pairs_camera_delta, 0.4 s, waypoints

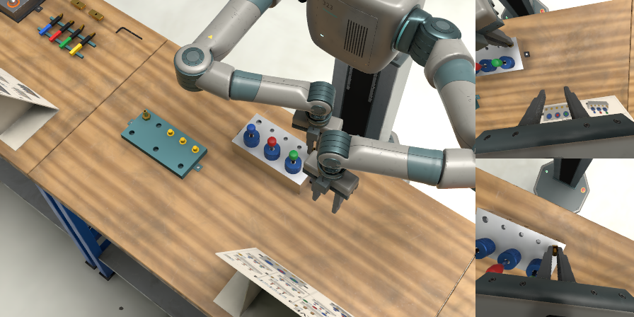R 221 -24 1865, 4 50 87, 92 32 -23, 12. L 226 110 1648, 5 50 86, 78 52 -34, 48. Base. Camera 1701, -4 -50 -86

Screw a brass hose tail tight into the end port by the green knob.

R: position x=+0 y=-2 z=+1 rotation rx=+2.6 ry=+30.6 rz=+52.8 grip=-4 | L: position x=+0 y=+0 z=+0 rotation rx=-0.1 ry=+0.3 rz=+0.4 | base forward=+0 left=+0 turn_left=+0.0
